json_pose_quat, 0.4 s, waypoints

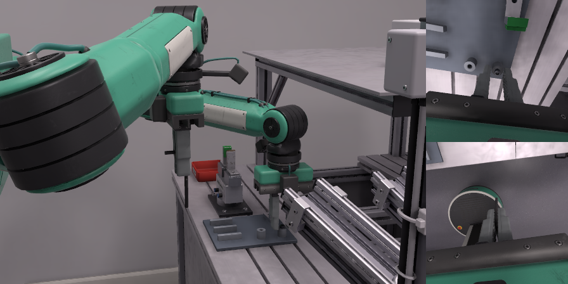R 431 -275 231, 0 -1 -100, 3 -100 1, 5. L 669 -98 38, 0 0 -100, 100 -4 0, 20. Base. Camera 288 -1053 473, 23 94 -25, 97 -24 -1
{"right": {"position": [0.431, -0.275, 0.231], "rotation": [0.003, 1.000, 0.013, 0.001], "gripper": 0.005}, "left": {"position": [0.669, -0.098, 0.038], "rotation": [0.001, -0.721, -0.693, 0.001], "gripper": 0.020}, "base": [0.000, 0.000, 0.000]}

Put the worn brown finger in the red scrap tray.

{"right": {"position": [0.431, -0.274, 0.231], "gripper": 0.000}, "left": {"position": [0.670, -0.096, 0.047], "rotation": [0.002, -0.721, -0.693, 0.001], "gripper": 0.036}}
